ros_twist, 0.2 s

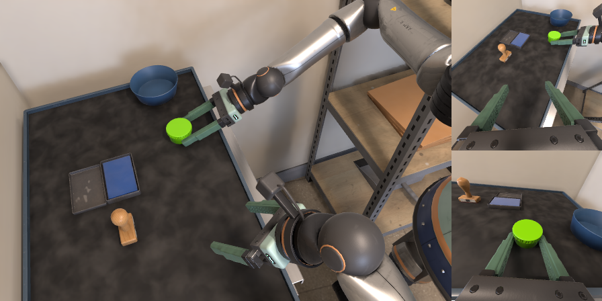R 505 -509 13, 91 -5 -42, -6 -100 0, 52. L 491 -180 128, 37 -60 -71, -85 -52 0, 80. Camera 568 70 665, -16 -59 -79, -94 33 -5

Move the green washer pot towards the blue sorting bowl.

right_twist: {linear: {x: -0.003, y: 0.001, z: -0.001}, angular: {x: 0.00, y: 0.00, z: 0.00}}
right_gripper: {position: 0.042}
left_twist: {linear: {x: 0.000, y: 0.000, z: 0.000}, angular: {x: 0.00, y: 0.00, z: 0.00}}
left_gripper: {position: 0.080}
